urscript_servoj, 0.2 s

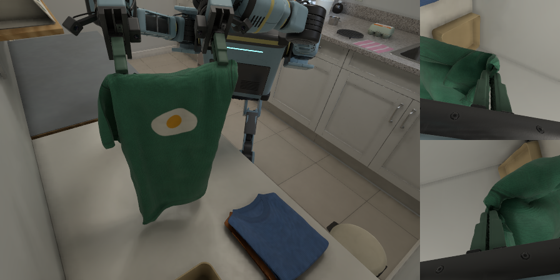R joints 140 30 -82 58 -87 49 93, 780 -185 420, 80 43 -42, -37 -20 -91, 2. L joints 147 -7 -89 56 -131 91 -9, 686 -16 418, 86 30 -42, 37 21 91, 5. Torso joints 364. Base. Camera 1174 38 626, -76 -10 -65, -18 98 6
servoj([2.4390, 0.5171, -1.4362, 1.0092, -1.5225, 0.8472, 1.6177]) # right
rq_move(251) # right
servoj([2.5714, -0.1244, -1.5507, 0.9734, -2.2847, 1.5922, -0.1621]) # left
rq_move(244) # left
set_torso([0.364])
set_base([0.000, 0.000, 0.0000])

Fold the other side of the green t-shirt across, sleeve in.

servoj([2.4388, 0.5174, -1.4362, 1.0100, -1.5230, 0.8460, 1.6190]) # right
rq_move(255) # right
servoj([2.5717, -0.1241, -1.5514, 0.9745, -2.2857, 1.5926, -0.1622]) # left
rq_move(255) # left
